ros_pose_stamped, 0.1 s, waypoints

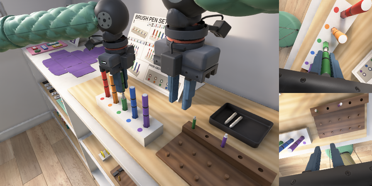R 553 27 211, 0 0 -100, -18 -98 0, 24. L 594 249 146, 0 0 -100, 99 10 0, 17. Camera 277 -103 435, 62 55 -56, 63 -78 -6
right_pose: {position: {x: 0.5526, y: 0.0265, z: 0.2107}, orientation: {x: -0.996, y: 0.093, z: 0.001, w: 0.000}}
right_gripper: {position: 0.0244}
left_pose: {position: {x: 0.5940, y: 0.2492, z: 0.1455}, orientation: {x: -0.670, y: -0.743, z: 0.001, w: 0.000}}
left_gripper: {position: 0.0167}

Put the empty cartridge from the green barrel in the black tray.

right_pose: {position: {x: 0.5523, y: 0.0264, z: 0.2111}, orientation: {x: -0.996, y: 0.093, z: 0.001, w: 0.001}}
left_pose: {position: {x: 0.5938, y: 0.2486, z: 0.1581}, orientation: {x: -0.670, y: -0.742, z: 0.001, w: 0.000}}
left_gripper: {position: 0.0117}
